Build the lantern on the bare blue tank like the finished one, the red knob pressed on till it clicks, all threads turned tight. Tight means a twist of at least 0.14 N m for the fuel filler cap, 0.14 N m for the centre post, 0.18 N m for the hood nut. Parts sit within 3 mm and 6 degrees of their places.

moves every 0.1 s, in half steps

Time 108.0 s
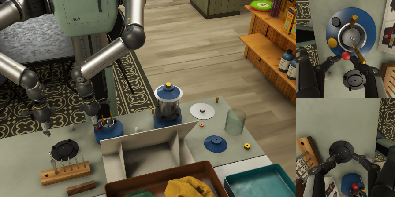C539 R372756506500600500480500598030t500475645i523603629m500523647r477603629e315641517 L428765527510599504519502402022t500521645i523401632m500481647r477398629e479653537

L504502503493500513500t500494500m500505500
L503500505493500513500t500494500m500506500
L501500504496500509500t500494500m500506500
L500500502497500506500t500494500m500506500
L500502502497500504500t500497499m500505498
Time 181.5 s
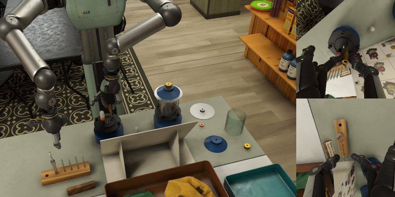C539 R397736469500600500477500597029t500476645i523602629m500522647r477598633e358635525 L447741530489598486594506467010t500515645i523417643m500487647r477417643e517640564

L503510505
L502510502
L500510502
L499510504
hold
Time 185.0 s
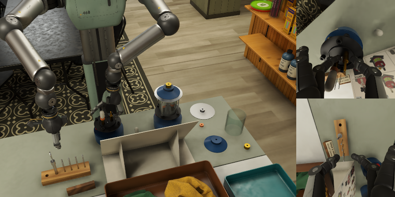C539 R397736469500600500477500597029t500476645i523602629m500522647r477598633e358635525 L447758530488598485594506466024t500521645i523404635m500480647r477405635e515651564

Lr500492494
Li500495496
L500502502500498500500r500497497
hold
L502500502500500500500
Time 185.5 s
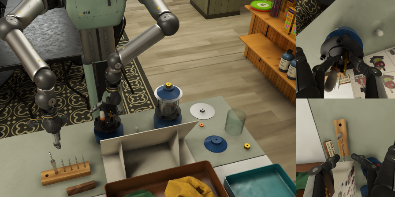C539 R397736469500600500477500597029t500476645i523602629m500522647r477598633e358635525 L447758530488598485594506467024t500522645i523398629m500480647r477400631e515651564

L502492502t500503500m500497500
L502480502t500504500m500496500r500498498
L502460502e507466497
L502432502r500498498e505446495
L506422501
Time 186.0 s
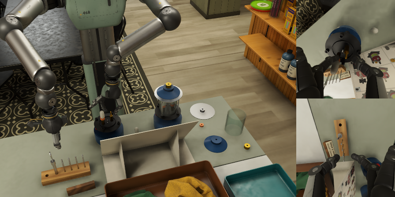C539 R397736469500600500477500597029t500476645i523602629m500522647r477598633e358635525 L447746530488598485594506467032t500525645i523398630m500476647r477403634e516645564

L516430501502498498500
L540442495502490498500r500497498
L569450489502482498500
L596460486504476499500r500496497
L611470487504474499500r500495496
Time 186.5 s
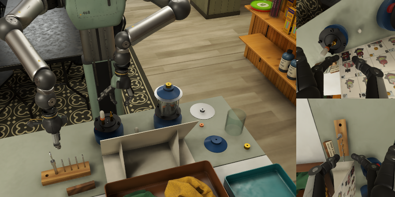C539 R396736469500600500477500597029t500476645i523602629m500522647r477598633e358635525 L460733527491599486597506478032t500526645i523398630m500476647r477401632e527635569

L616476488504472499500e567474545
L618480492504470499500e560476546
L617482494504470499500e554480547
L617486496506472499500
L617486494506472499500
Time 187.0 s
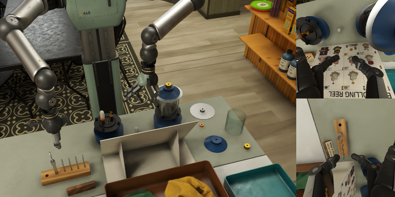C539 R397736469500600500477500597029t500476645i523602629m500522647r477598633e358635525 L495727525495599489600506508032t500526645i523398630m500476647r477397629e544630582

L617484494504470499500
L613494495504470499500
L603506495504474501500e521496527
L596526496504476501500
L599546495504476501500
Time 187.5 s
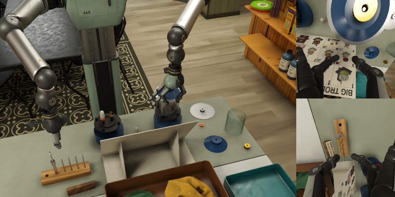C539 R397736469500600500477500597029t500476645i523602629m500522647r477598633e358635525 L524729523497600493594505533032t500526645i523398630m500476647r477397629e552630591

L600560499504474501500
L601564503502474500500
L599566517502474500500
L593564534504476501500
L582566548504478501500e512526525
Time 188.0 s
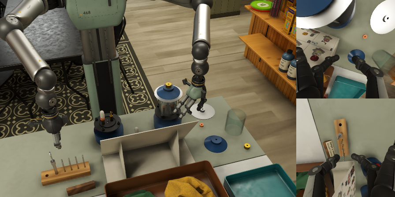C539 R397736469499600500476500597029t500476645i523602629m500522647r477598633e358635525 L551746528497600496584505554032t500526645i523398630m500476647r477397629e555640596

L566570560502480500500e515524527
L551578563500484500500
L538592564500488500500
L526598556500490500500
L516594544500494500500
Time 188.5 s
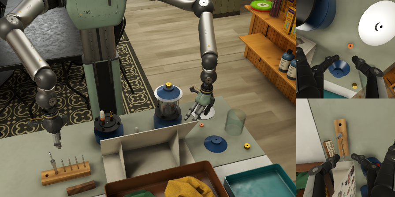C539 R397736469499600500477500597029t500476645i523602629m500522647r477598633e358635525 L563769544497600497576504565032t500526645i523398630m500476647r477397629e559650604

L507578528500496500500
L500556512
L497532504
L498518502
L498508502
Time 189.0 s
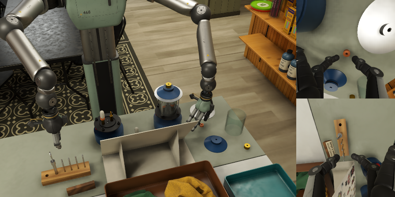C539 R397736469499600500476500597029t500476645i523602629m500522647r477598633e358635525 L564780546497600497575504566032t500526645i523398630m500476647r477397629e556658603

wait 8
L498500502
hold
hold
L497508504
L495516505
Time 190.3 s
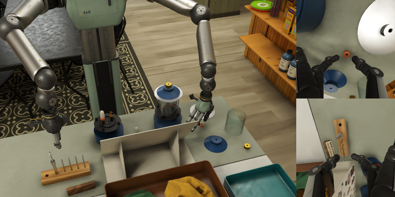C539 R397736469499600500477500597029t500476645i523602629m500522647r477598633e358635525 L563781547497600497575504566032t500526645i523398630m500476647r477397629e556658603

L495524505
L498526502500502500500
L500522502
L500512500500500500500
L498506502t500498500m500503500
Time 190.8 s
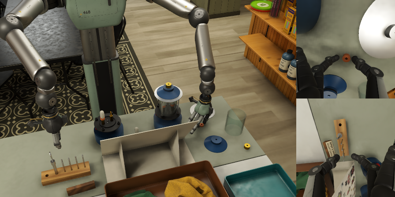C539 R397736469500600500477500597029t500476645i523602629m500522647r477598633e358635525 L563786547497600498576504565031t500525645i523398630m500476647r477397629e554662601

L498506502t500495500m500506499
Lt500491500m500506500
Lt500490500m500506500
Lt500495500m500505500
Lt500496500m500505500
Lt500499499m500504498r500501501
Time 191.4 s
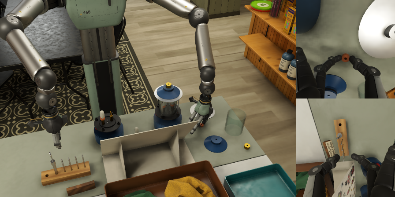C539 R397736469500600500476500597029t500476645i523602629m500522647r477598633e358635525 L563786547497600498576503565018t500518645i523398630m500483647r477397629e554662601

Lt500496499i500503502m500508497r500504503
Li500506505m500507497r500506505
Lt500495499i500507505r500506505
Li500506505r500506505
Li500506505r500506505
